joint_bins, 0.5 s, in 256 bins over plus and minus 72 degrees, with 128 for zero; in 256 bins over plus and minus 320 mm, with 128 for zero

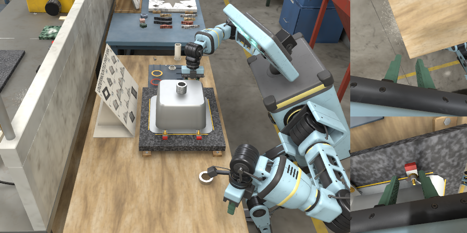R joints 135 73 -106 120 -81 76 135, 438 -319 79, 0 20 -98, -100 0 0, 42. L joints 148 92 -95 116 99 -108 -6, 371 485 191, 0 0 -100, -53 -85 0, 31. Torso joints 318. Base. Camera 608 1119 1076, -5 -77 -63, -100 4 3

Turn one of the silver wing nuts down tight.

128 119 127 122 129 126 130 97 128 128 128 128 128 128 128 72 128 128 128 128
